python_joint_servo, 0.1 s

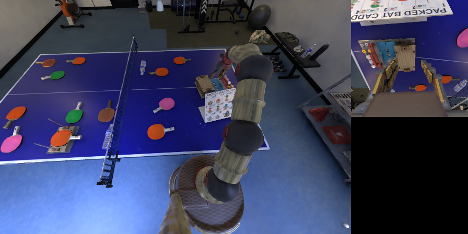R joints 17 38 18 63 12 45 146, 821 -195 334, 31 5 -95, -17 98 0, 68. Torso joints 324. Base. Head -3 60. Camera 45 186 1038, 49 -2 -87, -5 -100 0
arm.servo_j([0.292, 0.666, 0.309, 1.093, 0.202, 0.791, 2.554])
arm.gripper.move(0.068)
torso.move(0.324)
base.move(0.000, 0.000, 0.000)
head.move(-0.050, 1.052)

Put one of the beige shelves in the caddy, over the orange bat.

arm.servo_j([0.291, 0.773, 0.274, 0.990, 0.196, 0.819, 2.563])
